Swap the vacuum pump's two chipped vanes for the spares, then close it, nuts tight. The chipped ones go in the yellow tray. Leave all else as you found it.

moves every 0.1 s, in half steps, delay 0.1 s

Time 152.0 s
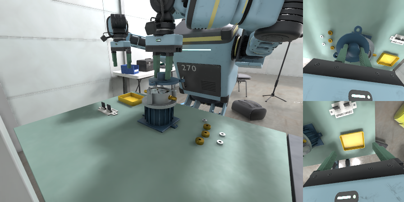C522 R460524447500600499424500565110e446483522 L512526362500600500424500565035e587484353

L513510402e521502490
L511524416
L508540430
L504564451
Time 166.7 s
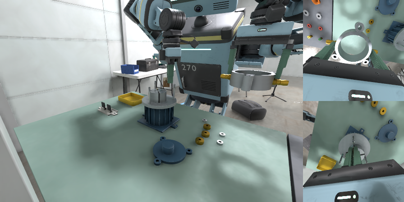C522 R520528390500600500509500400004e482455454 L575521353500600500423500564104e648489348

R492460512500490500500
R482468522500480500500
R465480543500458500500e446512540
R446490563500438500500e426526555
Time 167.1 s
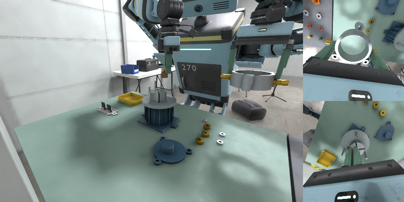C522 R516522395500600500526500403004e477454460 L575521353500600500423500564104e648489348

R433498576501426498500e421526572
R429502583501420498500e428524582
R430502586500416500500
R431502584500416500500
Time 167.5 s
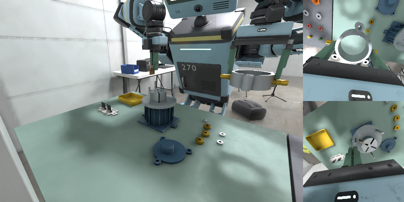C522 R501522412500600499575499434004e461460477 L575521353500600500423500564104e648489348

R431504584503416499500
R432508582503418499500
R436518578500418500500e464540589
R443534574500416500500e470546586
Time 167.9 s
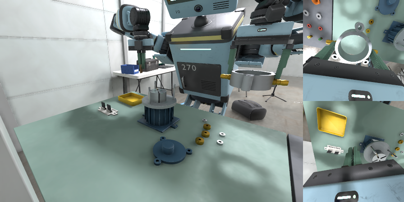C522 R485525431500600500600500497004e450469497 L575521353500600500423500564104e648489348

R453550568500416500500e476554575
R458566562500416500500e481558569
R462578557500416500500e487554565
R469586554501420498500e492556556
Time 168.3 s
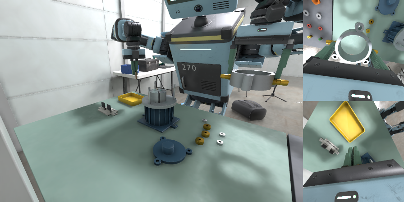C522 R476538443500600500587500550004e446481513 L575521353500600500423500564104e648489348

R478582540500438500500e495550542
R485576526500458500500e497538523
R494558513500478500500e498524508
R498536504
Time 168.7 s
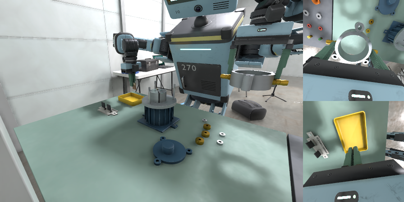C522 R473554449500600501565499576004e445490520 L575521353500600500423500564104e648489348

R499516502
R499504502500500500500
R500498500
hold
hold
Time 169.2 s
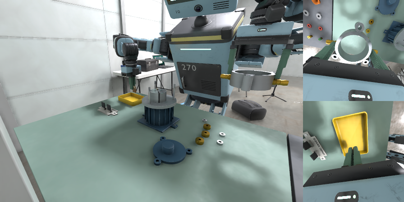C522 R473556449500600501565500576004e445491520 L575521353500600500423500564104e648489348

hold
R500510500
R500522500
R499538502
R499550502
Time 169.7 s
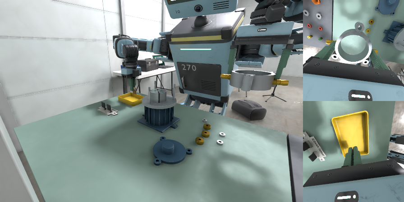C522 R473561449500600501565500576004e445492519 L575521353500600500423500564104e648489348

R501548503
R502538501
R500526500
R500518500
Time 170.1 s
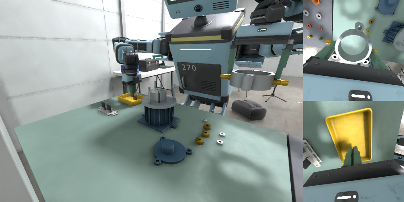C522 R473569449500600501565500576004e444496518 L575521353500600500423500564104e648489348

hold
R500502500
R500500500
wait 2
R499502502
R499506502
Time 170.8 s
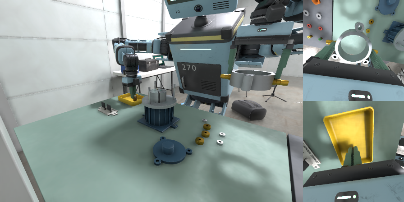C522 R473570449500600501565500576004e444497518 L575521353500600500423500564104e648489348

R500510500e499496497
R500512500
R500500500
hold
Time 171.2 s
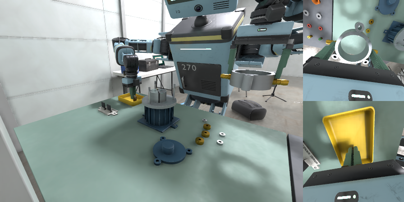C522 R473571449500600500565500576004e444496517 L575521353500600500423500564104e648489348

hold
hold
hold
hold
R500500500500500500514
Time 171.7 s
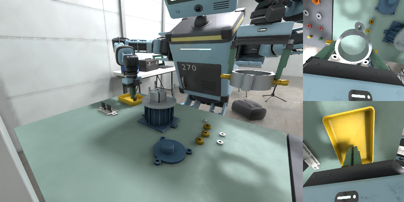C522 R473571449500600500565500576004e444496517 L575521353500600500423500564104e648489348

hold
hold
hold
hold
R500490500
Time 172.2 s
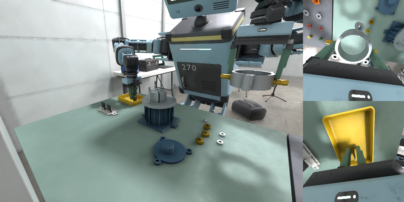C522 R473571449500600500565500576018e444496517 L575521353500600500423500564104e648489348

R500476500
R497456496
R492444489500500500506
R475452470
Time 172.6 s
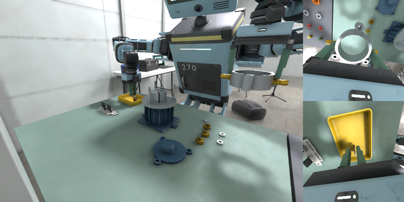C522 R472563448500600500565500576024e444493518 L575521353500600500423500564104e648489348

R458472445
R445490428
R436500419
R432504417e501500431
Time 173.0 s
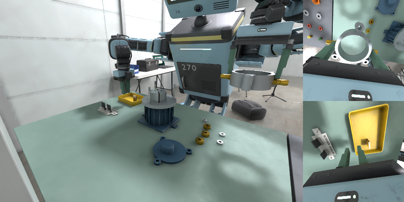C522 R459559431500600501565499576024e444492507 L575521353500600500423500564104e648489348

R434506418e504498428
R440504423e507502432
R447504431e509504442
R460502451
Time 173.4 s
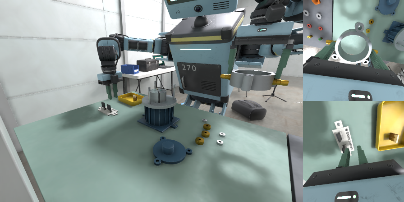C522 R448560417501600501565499576024e445492493 L575521353500600500423500564104e648489348

R475504470
R488502487
R497500496
hold
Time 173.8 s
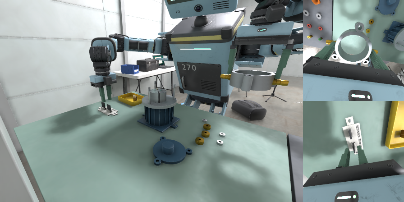C522 R445560413500600500565499576024e446493489 L575521353500600500423500564104e648489348

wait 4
R499510502500500500494
R497524501
R497536501
R500538500
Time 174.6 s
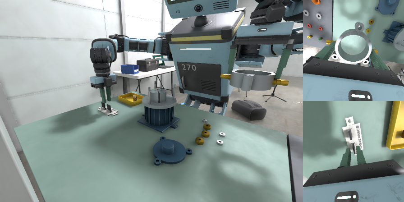C522 R444564413500600500565499576018e446495488 L575521353500600500423500564104e648489348

R500534500
R500528500
R499514502
hold
